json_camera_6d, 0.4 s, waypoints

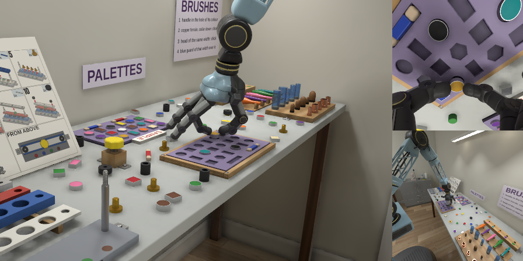R 50 8 1216, -16 90 41, -96 -4 -28, 18, tips 0 -23 158, 30 116 164, 0 19 160, -30 116 164. Camera 375, 6 -96 -29
{"arm": {"position": [0.050, 0.008, 1.216], "rotation": [0.233, 0.438, -0.868, -0.960, -0.040, -0.278], "gripper": 0.018, "thumb": [0.000, -0.023, 0.158], "index": [0.030, 0.116, 0.164], "middle": [0.000, 0.019, 0.160], "ring": [-0.030, 0.116, 0.164]}}

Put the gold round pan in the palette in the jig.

{"arm": {"position": [0.049, 0.015, 1.218], "rotation": [0.233, 0.438, -0.868, -0.960, -0.041, -0.278], "gripper": 0.016, "thumb": [0.000, -0.022, 0.157], "index": [0.030, 0.115, 0.164], "middle": [0.000, 0.017, 0.160], "ring": [-0.030, 0.115, 0.164]}}
